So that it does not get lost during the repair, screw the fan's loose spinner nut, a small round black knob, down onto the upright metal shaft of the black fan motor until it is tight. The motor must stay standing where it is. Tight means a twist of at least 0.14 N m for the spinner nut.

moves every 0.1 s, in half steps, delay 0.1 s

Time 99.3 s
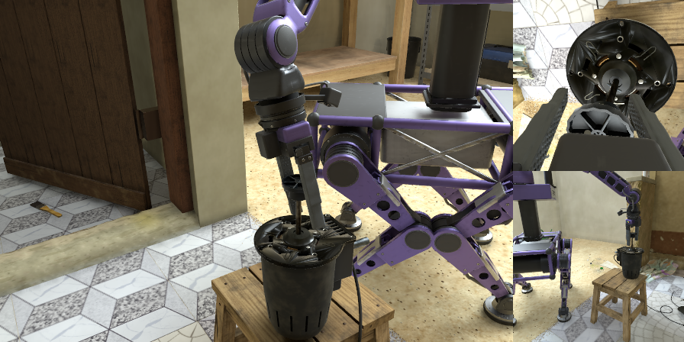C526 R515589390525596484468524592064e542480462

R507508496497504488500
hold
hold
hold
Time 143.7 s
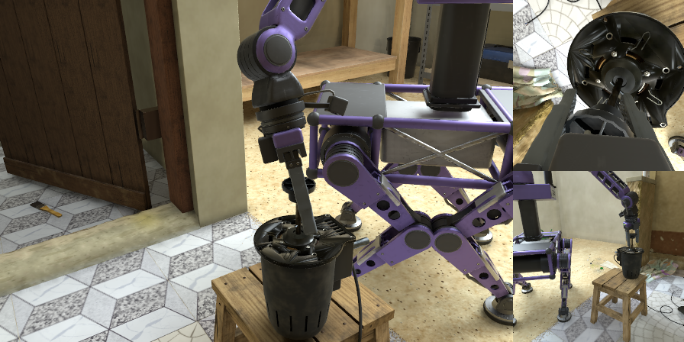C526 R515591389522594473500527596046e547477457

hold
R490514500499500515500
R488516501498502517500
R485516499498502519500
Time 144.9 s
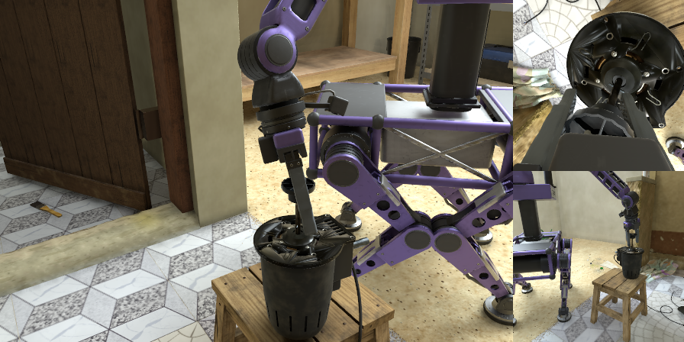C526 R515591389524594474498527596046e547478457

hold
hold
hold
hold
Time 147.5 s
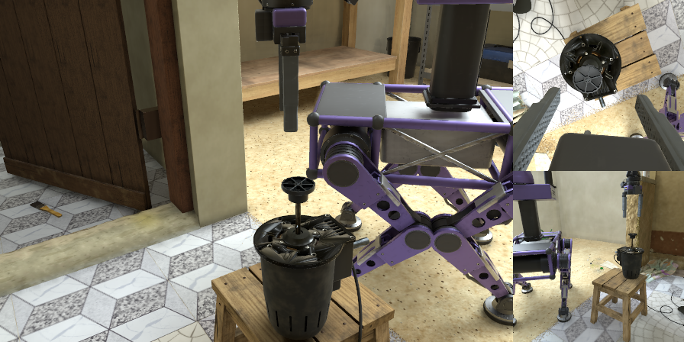C526 R508552397500600500498500600080e561442450

hold
hold
hold
hold
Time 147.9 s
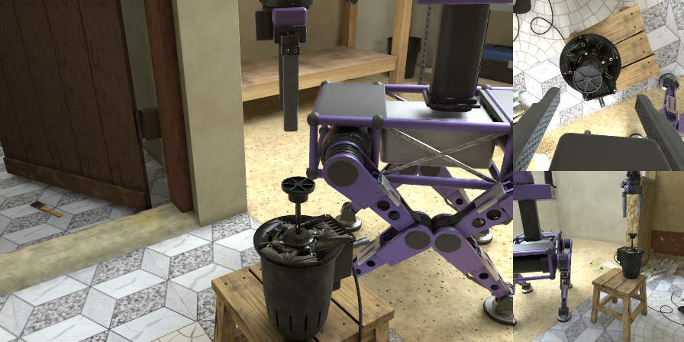C526 R508552397500600500498500600080e561442450

hold
hold
hold
hold
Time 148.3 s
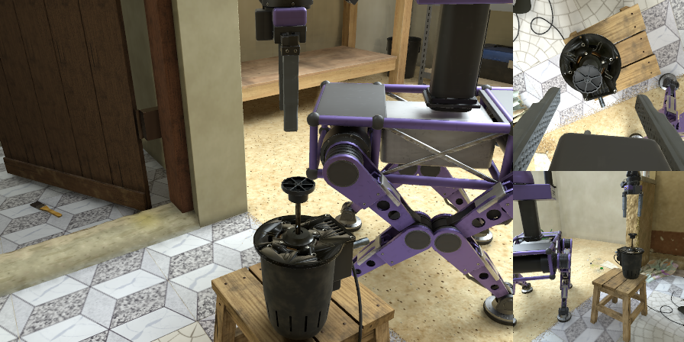C526 R508552397500600500498500600080e561442450

done
